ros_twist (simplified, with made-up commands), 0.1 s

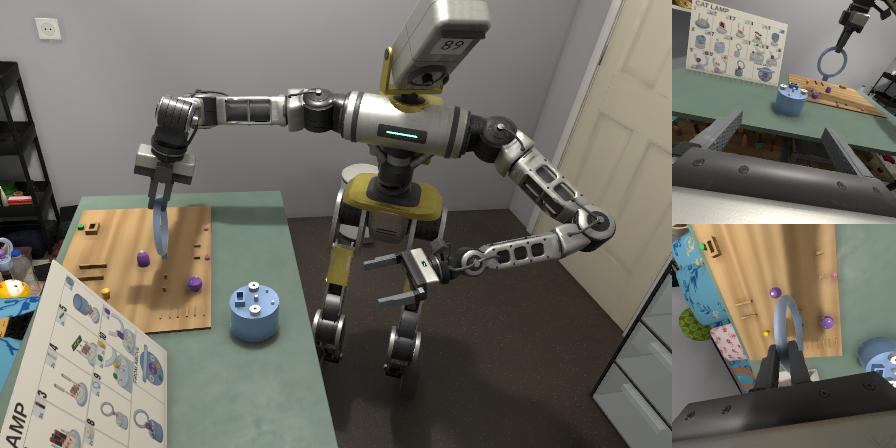R 424 -474 224, 11 -24 -97, -38 89 -26, 14. L 418 13 129, 40 -89 -21, -91 -41 -1, 110. Base. Camera 1208 40 798, -82 -13 -56, -22 97 9

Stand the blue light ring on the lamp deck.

right_twist: {linear: {x: 0.105, y: 0.268, z: 0.046}, angular: {x: 0.00, y: 0.00, z: 0.00}}
right_gripper: {position: 0.000}
left_twist: {linear: {x: 0.000, y: 0.000, z: 0.000}, angular: {x: 0.00, y: 0.00, z: 0.00}}
left_gripper: {position: 0.110}
cmd_vel: {linear: {x: 0.000, y: 0.000}, angular: {z: 0.00}}
